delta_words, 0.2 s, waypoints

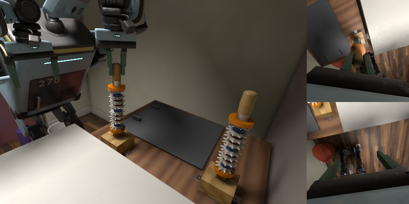R -374 201 538, 0 100 0, -56 0 -83, 110. L -106 147 518, 0 100 0, -93 0 -36, 28. Base. Camera 1208, 3 43 90, 100 -7 0

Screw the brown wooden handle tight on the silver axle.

R right 0 L away 1 cw 50 close 28 B500500500
